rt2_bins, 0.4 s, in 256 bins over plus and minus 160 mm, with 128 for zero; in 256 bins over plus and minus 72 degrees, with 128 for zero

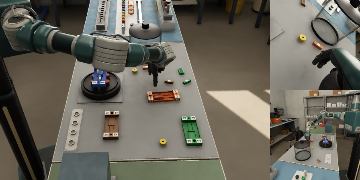R 553 -179 50, -1 0 -100, 25 97 0, 70, tips 15 4 124, 24 90 126, 6 89 126, -10 41 62, -21 39 56. Base. Camera 106 -1089 832, 28 71 -65, 93 -37 0

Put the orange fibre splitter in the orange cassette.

0 139 198 128 128 127 132 59 128 128 128 128 128 128 128 128 128 128 128 130 128 128 130 128 128 128
